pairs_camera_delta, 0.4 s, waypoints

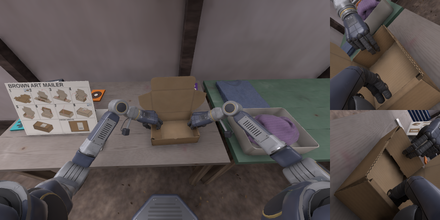R 169 98 691, -7 41 91, -99 3 -10, 5, tips 15 34 124, 24 54 125, 6 55 124, -10 43 56, -22 42 51. L -63 97 663, 10 53 84, -99 12 4, 25, tips 15 -27 123, 23 -67 124, 6 -68 123, -9 -40 63, -21 -39 57. Base. Head 0 48. Camera 623, 0 -67 -74

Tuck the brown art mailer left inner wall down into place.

R: position x=+0 y=+4 z=+4 rotation rx=-0.3 ry=-0.1 rz=-0.2 grip=-5 thumb thumb_x=+3 thumb_y=+12 thumb_z=-3 index index_x=-2 index_y=-7 index_z=-2 middle middle_x=+0 middle_y=-4 middle_z=-2 ring ring_x=+0 ring_y=+0 ring_z=+0 little little_x=+0 little_y=+0 little_z=+0 | L: position x=+1 y=+13 z=+11 rotation rx=+6.5 ry=-9.6 rz=+5.5 grip=-25 thumb thumb_x=+1 thumb_y=-20 thumb_z=-5 index index_x=-1 index_y=+11 index_z=-2 middle middle_x=-1 middle_y=+9 middle_z=-2 ring ring_x=-1 ring_y=-1 ring_z=-4 little little_x=+0 little_y=-1 little_z=-3 | base forward=+0 left=+0 turn_left=+0.0 | head pan=-0.1 tilt=+0.0
